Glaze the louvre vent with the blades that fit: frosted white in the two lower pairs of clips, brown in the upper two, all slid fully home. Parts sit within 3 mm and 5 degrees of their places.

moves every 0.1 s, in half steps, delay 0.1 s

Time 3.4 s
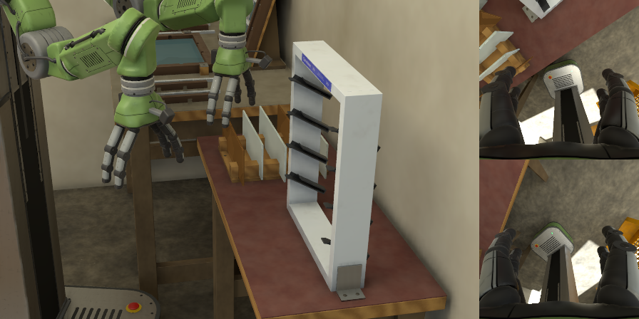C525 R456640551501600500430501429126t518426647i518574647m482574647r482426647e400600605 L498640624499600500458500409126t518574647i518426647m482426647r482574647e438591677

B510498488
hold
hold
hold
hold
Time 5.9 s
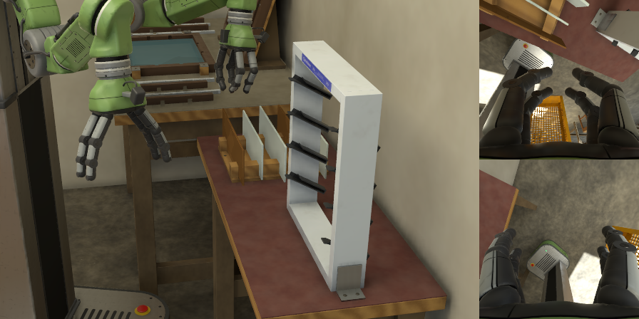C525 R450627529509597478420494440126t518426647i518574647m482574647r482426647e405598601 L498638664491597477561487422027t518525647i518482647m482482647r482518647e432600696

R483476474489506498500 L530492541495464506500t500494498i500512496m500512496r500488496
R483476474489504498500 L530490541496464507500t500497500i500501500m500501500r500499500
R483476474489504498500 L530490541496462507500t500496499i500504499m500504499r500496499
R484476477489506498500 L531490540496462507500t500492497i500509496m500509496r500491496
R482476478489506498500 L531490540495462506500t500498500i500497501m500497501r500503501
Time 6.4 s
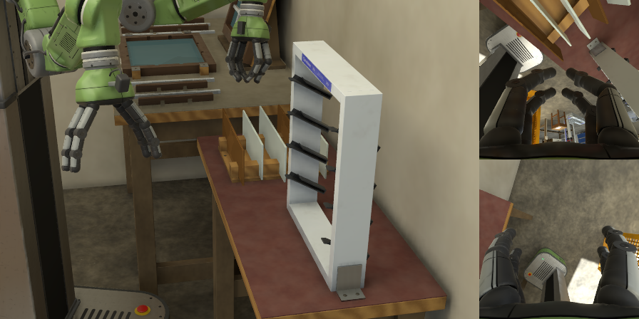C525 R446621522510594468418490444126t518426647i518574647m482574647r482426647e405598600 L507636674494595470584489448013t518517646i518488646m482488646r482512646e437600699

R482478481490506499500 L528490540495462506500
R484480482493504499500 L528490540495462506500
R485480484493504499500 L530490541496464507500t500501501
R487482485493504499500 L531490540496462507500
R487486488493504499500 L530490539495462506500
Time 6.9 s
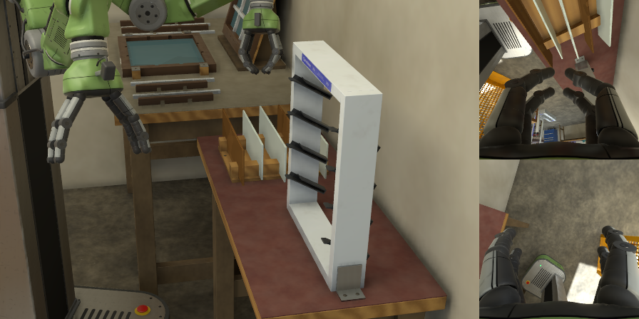C525 R443615517510592461415487449126t518426647i518574647m482574647r482426647e405598599 L515634684499593464598493479014t518516646i518485647m482485647r482515647e443600702

R488488489493504499500 L530490539495462506500
R488490492 L528492540496464507500
R491490495497502500500 L525494537496466507500
R494494497 L521500530496472504500
R497496497497500500500 L515504522497480503500
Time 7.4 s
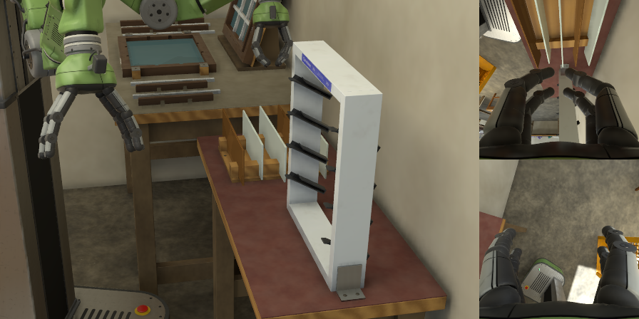C525 R440613514509590457414486452126t518426647i518574647m482574647r482426647e405598599 L523632694505592460599499512015t518516646i518485647m482485647r482515647e448600706

L506504511500490500500
R497498500 L500502503
hold
L497498500500500500500
hold
hold
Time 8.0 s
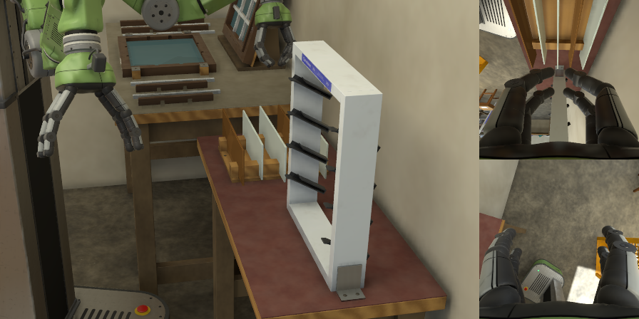C525 R440612514509589456414485452126t518426647i518574647m482574647r482426647e405598599 L525633696507591460598500519015t518516646i518485647m482485647r482515647e449601707

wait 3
R494498500 L494498500
hold
hold
R499500501
R499500501
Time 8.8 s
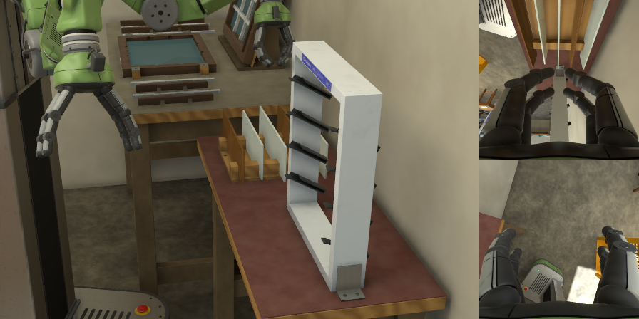C525 R440612514509589456414485452126t518426647i518574647m482574647r482426647e405598599 L525633696507591460598500519015t518516646i518485647m482485647r482515647e449601707

R499502501 L500502500
R497512500e499506501 L500512500e500506500
R497524500e497516503 L497524500e499514499
R497530500e497522503 L497528500e497520500
R499524501e499520501 L497524500e500522500
R499518501e500518500 L499518501e500520500
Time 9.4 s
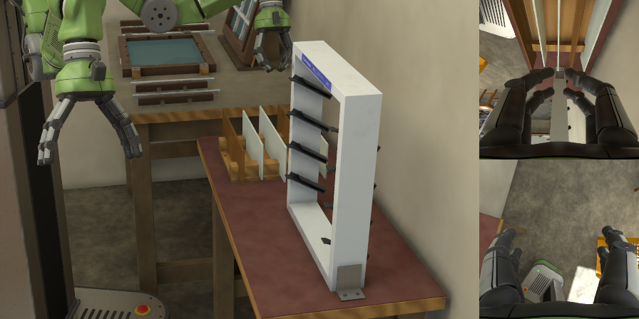C525 R440617514509589456414485452126t518426647i518574647m482574647r482426647e405601600 L525637695507591460598500519015t518516646i518485647m482485647r482515647e448604707

R497514500e500518497 L499516501e500518500
R497518500e500518497 L499518501e500518500
R497520500e500520500 L497520500e500520500
R499520501e500520500 L497518500e500520500
R497518500e500520497 L497518500e501520499
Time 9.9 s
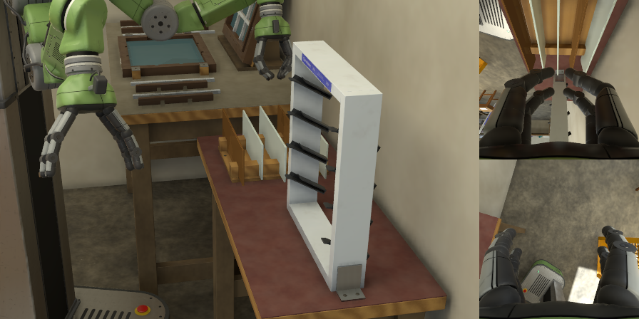C525 R440622514509589456414485452126t518426647i518574647m482574647r482426647e405606600 L525642696507591460598500519015t518516646i518485647m482485647r482515647e448609707

R497518500e500520497 L499518501e503520500
R497520500e500520497 L499520501e503520500
R499520501e500520500 L497518500e501520499
R499520501e500520500 L497520500e500520500
R497518500e500518497 L497518500e501518499
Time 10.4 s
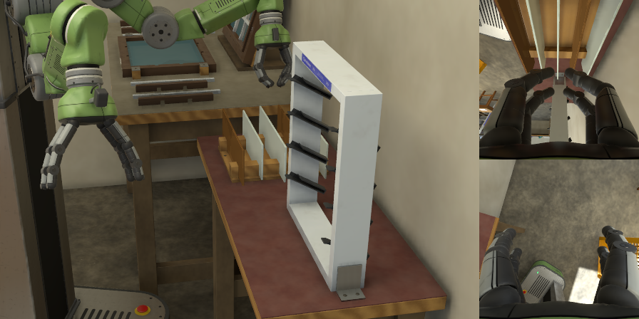C525 R440627514509589456414485452126t518426647i518574647m482574647r482426647e405612600 L525647696507591460598500519015t518516646i518485647m482485647r482515647e448614707

R497518500e500518497 L499518501e503518500
R499516501e500518497 L500514500e503518500
R499518501e500518500 L499518499e503520500
R497518500e500518500 L497518500e500520500
R497518500e500518497 L497518500e500518500
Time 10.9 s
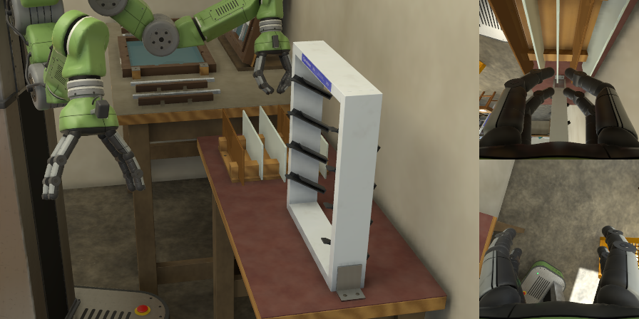C525 R440632514509589456414485452126t518426647i518574647m482574647r482426647e405616600 L525652696507591460598500519015t518516646i518485647m482485647r482515647e448619707

R499518499e500518497 L499516501e500516500
R499516501e500516497 L499516501e503516500
R499518501e500518500 L499518501e501518501
R499518501e500518500 L497518500e500520500
R497516500e500518497 L497516500e501518499
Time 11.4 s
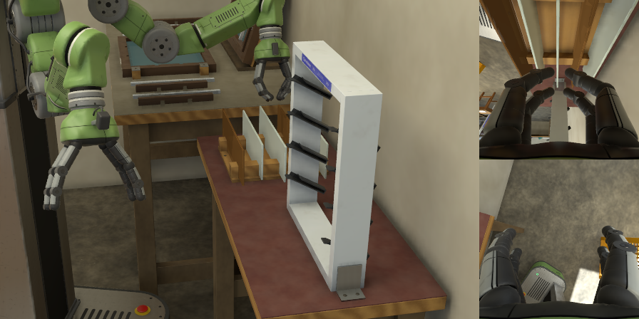C525 R440637514509589456414485452126t518426647i518574647m482574647r482426647e405621600 L525657696507591460598500519015t518516646i518485647m482485647r482515647e448624707

R497516500e500518497 L497516500e501516499
R497518500e500518500 L497516500e501518499
R499518501e500518500 L497518500e503518500
R499516501e501518499 L500516500e503518500
R497516500e500516497 L500516500e503518500
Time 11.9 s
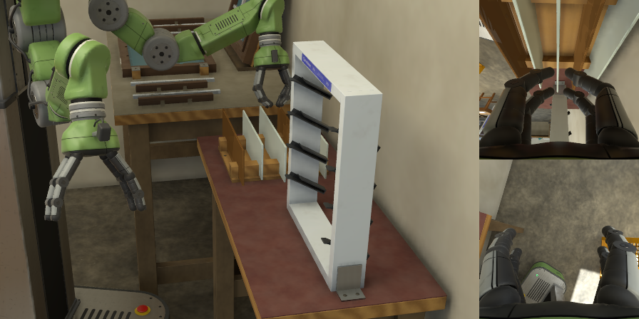C525 R440642514509589456414485452126t518426647i518574647m482574647r482426647e405626600 L525662696507591460598500519015t518516646i518485647m482485647r482515647e448629707

R497518500e500518500 L499516501e503518500
R499518501e500518500 L497518500e500518500
R500518500e500518497 L497518500e500518500
R497518500e500518497 L497518500e500518500
R497516500e500518497 L499516501e503518500
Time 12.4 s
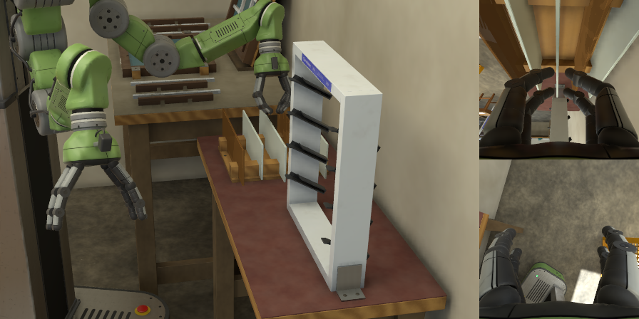C525 R440646514509589456414485452126t518426647i518574647m482574647r482426647e405631600 L525667696507591460598500519015t518516646i518485647m482485647r482515647e448633707

R497516500e500518497 L499516501e503518500
R499512501e500516497 L499510501e503516500
Re501510496 Le503512500
hold
Re500502497 Le503502500
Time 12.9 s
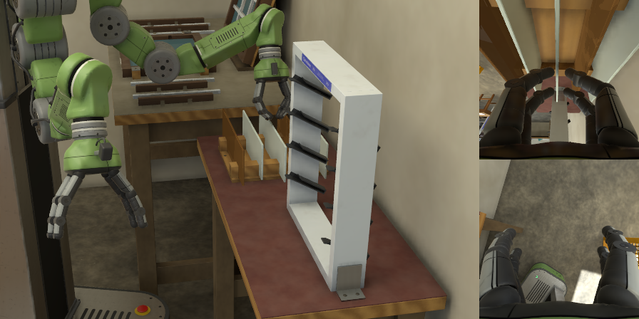C525 R440650514509589456414485452126t518426647i518574647m482574647r482426647e405635600 L525670696507591460598500519015t518516646i518485647m482485647r482515647e449638707

L499500499
hold
L496510499
L493524499
L493536499
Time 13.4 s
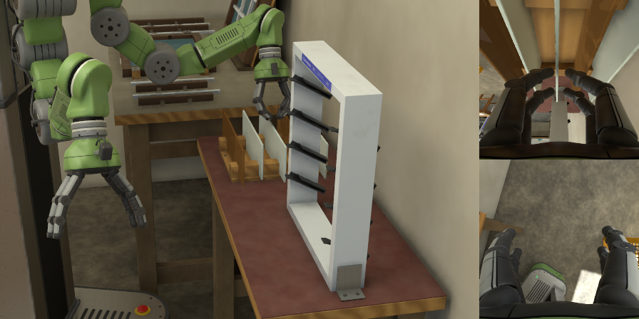C525 R440650514509589456414485452126t518426647i518574647m482574647r482426647e405635599 L525671695508591460598500519015t518516646i518485647m482485647r482515647e448638707

L496540499i500501500m500501500r500499500
L497538500501498499500t500495500i500505500m500505500r500495500
L499534501
L499522501t500495500i500505500m500505500r500495500
Lt500495500i500505500m500505500r500495500
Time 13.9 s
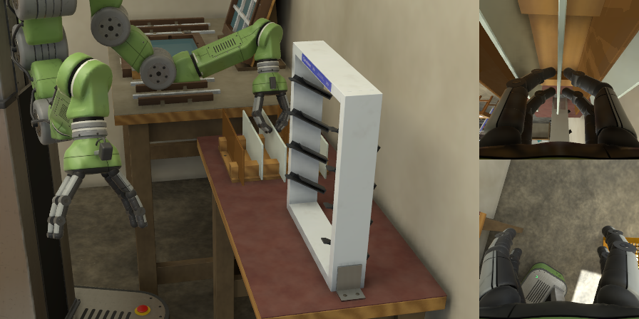C525 R440650514509589456414485452126t518426647i518574647m482574647r482426647e405635599 L524681695508592460598500519008t518512647i518488647m482488647r482512647e446642706

L497500500t500495500i500505500m500505500r500495500
Lt500495500i500503500m500503500r500499500
Lt500495497i500509495m500509495r500491495
Lt500486492i500522488m500522488r500479488
Lt500479486i500532479m500532479r500469480
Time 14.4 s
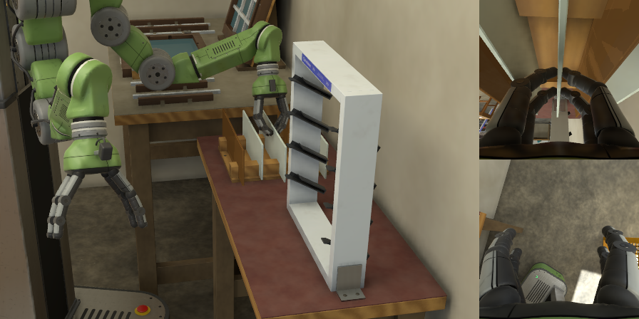C525 R440650514509589456414485452126t518426647i518574647m482574647r482426647e405635599 L524682695508592461598500519001t518508647i518491647m482491647r482509647e445642706

L500490500t500478487i500532480m500532480r500468480
L499476501i500531480r500469481
L499452501
L497434500
L495414493
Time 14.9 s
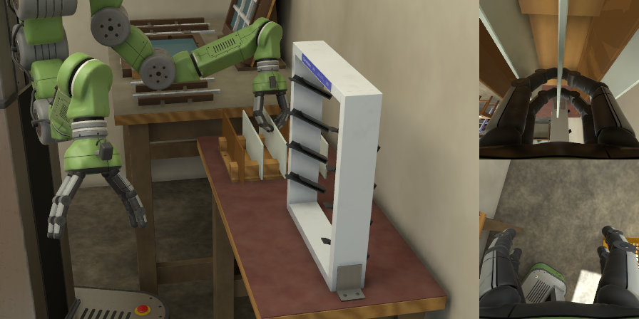C525 R440650514509589456414485452126t518426647i518574647m482574647r482426647e405635599 L524678695508592461598500519000t518507646i518493646m482493646r482507646e446641706

L491400483500500497500
L480402465500502494500
L467418442501502493500
L455442422501500490500
L449464411502500489500
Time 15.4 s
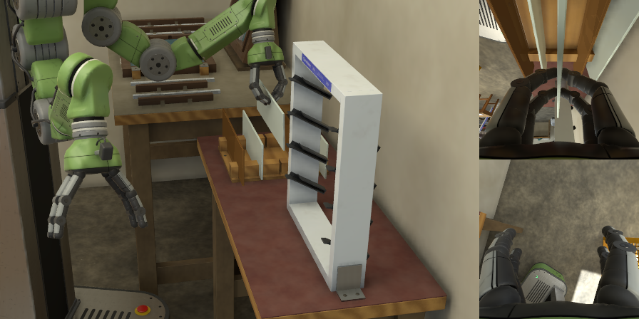C525 R440650514509589456414485452126t518426647i518574647m482574647r482426647e405635599 L520656688512591461598496519000t518507646i518493646m482493646r482507646e445635704

L447482404501502487500
L445492403501502487500
L447496404501500487500
L448498403502500486500
L452498398502500483500
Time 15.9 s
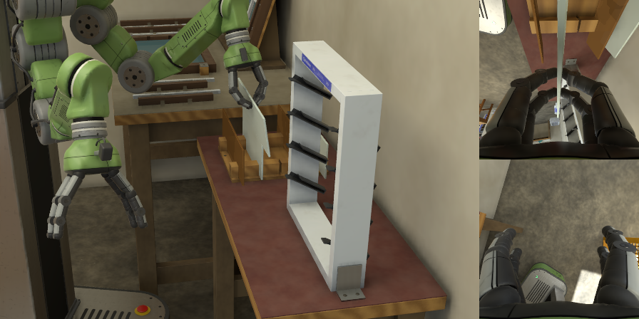C525 R440650514509589456414485452126t518426647i518574647m482574647r482426647e405635599 L508651664523590464597484519000t518507646i518493646m482493646r482507646e434642698

L456500397502502480500
L466502398502502477500
L473506396502500474500
L483508394503500473500
L490510393504500469500
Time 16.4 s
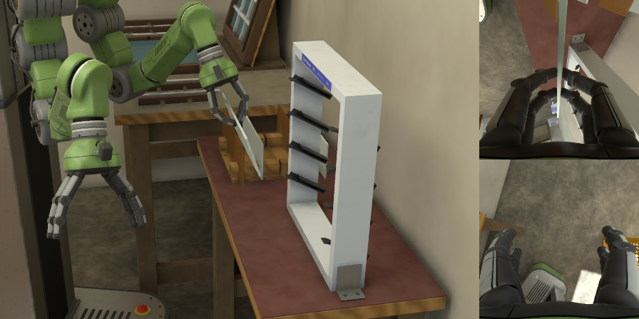C525 R440650514509589456414485452126t518426647i518574647m482574647r482426647e405635599 L498652637539586467592465518000t518507646i518493646m482493646r482507646e426647693

L499514395504500466500
L506518396504500463500
L515518402506502462500
L522518406507502460500
L528520411507500460500
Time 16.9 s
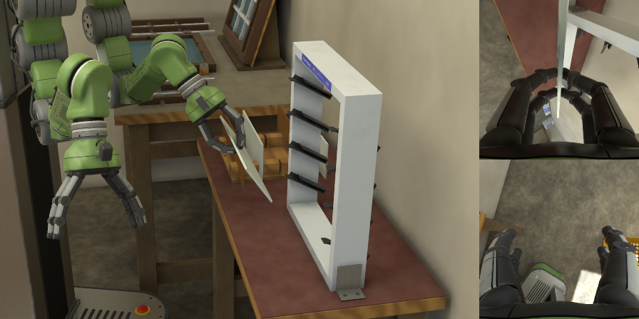C525 R440650514509589456414485452126t518426647i518574647m482574647r482426647e405635599 L500657610563573471578439516000t518507646i518493646m482493646r482507646e425648685

L531520417506500462500
L534520422504502463500
L534520431506502464500
L530518441504500469500
L522512452505500474500
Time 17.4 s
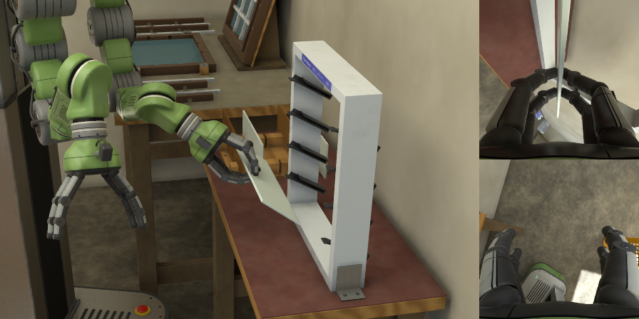C525 R440650514509589456414485452126t518426647i518574647m482574647r482426647e405635599 L509662588583550475554417511000t518507646i518492646m482493646r482507646e427646673

L513506471504502484500
L507500490
hold
L500496506500500497500
R499498501
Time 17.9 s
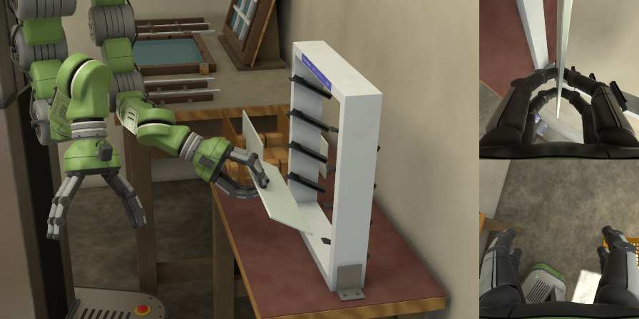C525 R440650514509589456414485452126t518426647i518574647m482574647r482426647e405635600 L512664580588541476544411509000t518507646i518492646m482493646r482507646e429644668

hold
L500496503
hold
hold
L500496506
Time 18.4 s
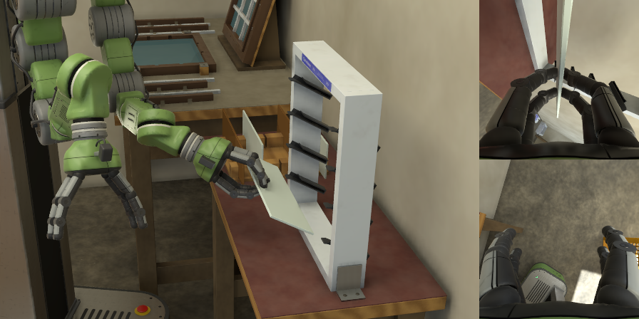C525 R440650514509589456414485452126t518426647i518574647m482574647r482426647e405635599 L512664581588541476544411509000t518507646i518492646m482493646r482507646e429644668

hold
L500496503
hold
hold
L509504505
L520510505
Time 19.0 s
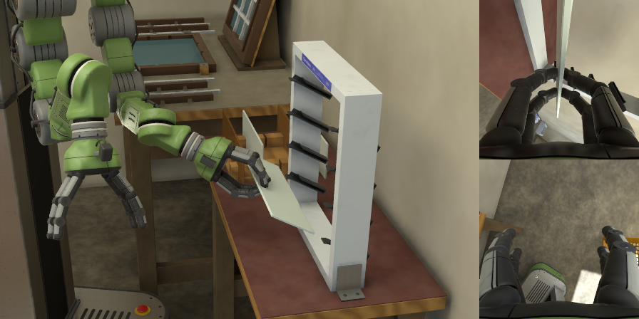C525 R440650514509589456414485452126t518426647i518574647m482574647r482426647e405635599 L513664581588541476544411509000t518507646i518492646m482493646r482507646e429644668

L527514506499498499500
L529514507
L527516509
L527516509
L529514510
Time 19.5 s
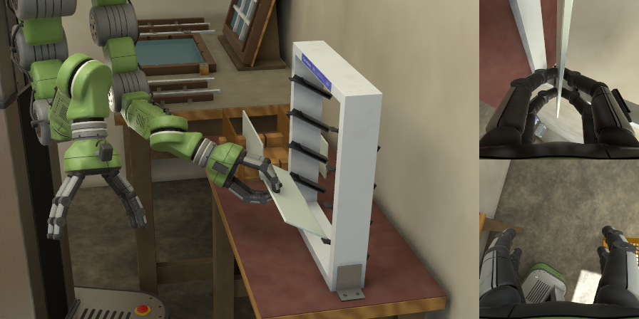C525 R440650514509589456414485452126t518426647i518574647m482574647r482426647e405635599 L520668582588540476544411510000t518507646i518492646m482493646r482507646e431644667

R497498503 L529514507
L530514509
L532518510
L534518510
L537518510
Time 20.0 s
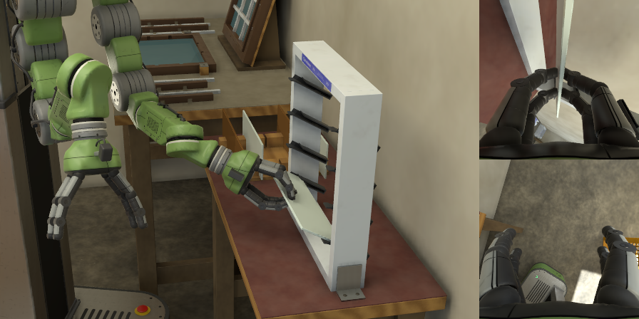C525 R440650514509589456414485452126t518426647i518574647m482574647r482426647e405635599 L528674584588540476543411510000t518507646i518492646m482493646r482507646e435642666

L537518510
L533518509
L527514509
L520510508
L516508506
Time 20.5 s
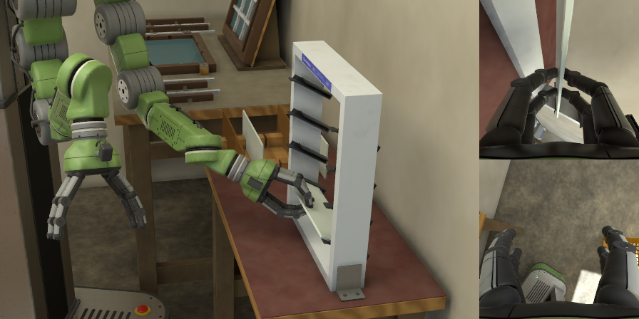C525 R440650514509589456414485452126t518426647i518574647m482574647r482426647e405635599 L538679586588540476543410510000t518507646i518492646m482493646r482507646e440640664

L513504507
hold
L502498504
hold
hold
